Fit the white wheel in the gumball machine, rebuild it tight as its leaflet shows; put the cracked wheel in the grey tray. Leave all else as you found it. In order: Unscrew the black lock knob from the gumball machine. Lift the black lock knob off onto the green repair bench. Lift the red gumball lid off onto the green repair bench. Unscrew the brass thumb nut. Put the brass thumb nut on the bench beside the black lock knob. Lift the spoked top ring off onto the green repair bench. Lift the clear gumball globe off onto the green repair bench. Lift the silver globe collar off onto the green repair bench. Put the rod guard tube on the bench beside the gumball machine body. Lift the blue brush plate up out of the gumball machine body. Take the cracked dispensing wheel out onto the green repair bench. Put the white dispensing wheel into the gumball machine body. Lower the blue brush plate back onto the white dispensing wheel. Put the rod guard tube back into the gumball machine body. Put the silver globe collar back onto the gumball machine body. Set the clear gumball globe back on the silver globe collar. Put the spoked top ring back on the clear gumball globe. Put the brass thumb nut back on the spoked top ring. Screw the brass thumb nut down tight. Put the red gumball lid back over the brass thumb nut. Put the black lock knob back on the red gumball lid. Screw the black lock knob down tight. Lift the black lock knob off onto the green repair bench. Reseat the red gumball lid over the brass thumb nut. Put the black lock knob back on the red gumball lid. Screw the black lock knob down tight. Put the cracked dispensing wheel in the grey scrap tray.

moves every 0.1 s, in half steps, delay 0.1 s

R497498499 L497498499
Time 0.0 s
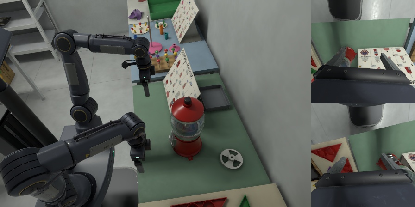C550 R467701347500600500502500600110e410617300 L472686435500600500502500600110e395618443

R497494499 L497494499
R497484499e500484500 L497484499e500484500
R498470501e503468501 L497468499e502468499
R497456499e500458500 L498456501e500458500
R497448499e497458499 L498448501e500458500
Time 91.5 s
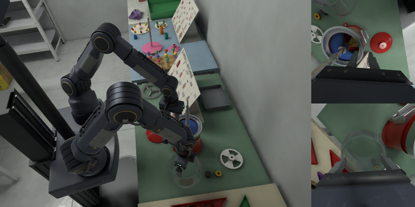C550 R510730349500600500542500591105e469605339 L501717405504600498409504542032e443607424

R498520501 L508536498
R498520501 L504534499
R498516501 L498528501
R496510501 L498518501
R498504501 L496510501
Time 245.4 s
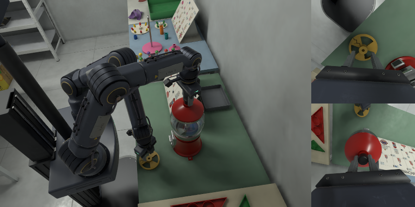C550 R518676397500600500456500590028e457598351 L465752375500600500564500577048e455625412

hold
R498498501500542500500
R498498501500586500500
R496498501500602500500
R496498501500602500500e483496531
R496498501500602500500
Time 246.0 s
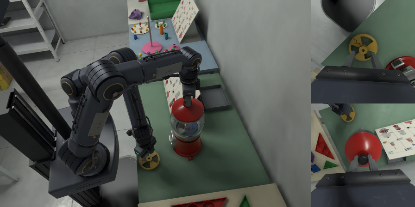C550 R518676397500600500522500597029e454597356 L465752375500600500564500577048e455625412

R496498501500604500500
R497498503500602500500
R497498503500596500500
R497498503500578500500
R497498503500554500500
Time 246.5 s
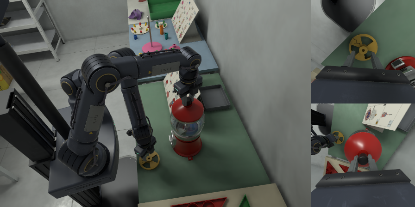C550 R518676397500600500590500545029e451597362 L465752375500600500564500577048e455625412

R499498503500542500500
R499498503500540500500
R499498503500540500500
R499498503500538500500
R499498503500530500500
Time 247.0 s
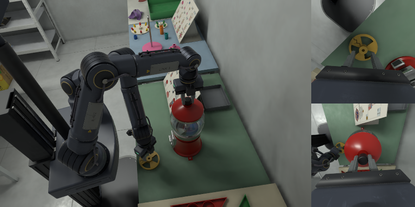C550 R518676397500600500600500509029e449597365 L465752375500600500564500577048e455625412

R499498503500520500500
R499498503500516500500
R499498503500514500500
R499498503500514500500
R499498503500514500500
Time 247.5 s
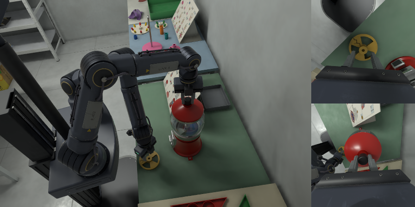C550 R518676397500600500600500494028e449597366 L465752375500600500564500577048e455625412

R499498503500514500500
R499498503500516500500
R498498501500498500500
hold
hold
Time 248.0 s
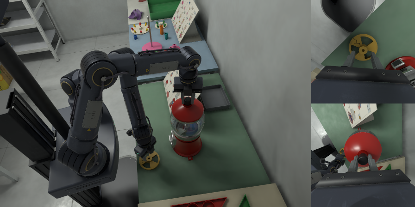C550 R518676397500600500599500489028e448597366 L465752375500600500564500577048e455625412

hold
hold
R498498501500452500500
R498498501500406500500
R498498501500388500500
R496498501500388500500
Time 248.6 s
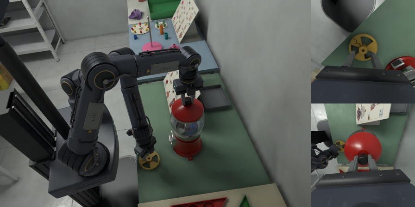C550 R518676397500600499591500542028e451597362 L465752375500600500564500577048e455625412

R496498501500388500500
R496498501501388502500
R496496501501392502500
R496496501500392500500
R496496501500392500500
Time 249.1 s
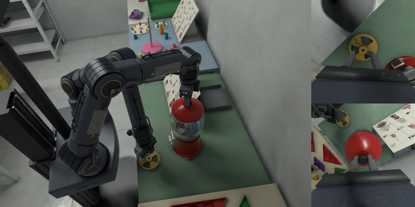C550 R518676397500600500511500599028e455597355 L465752375500600500564500577048e455625412

R496496501500390500500
R496496499498390501500
R496496499498390501500
R496496499498390501500
R496496499498390501500
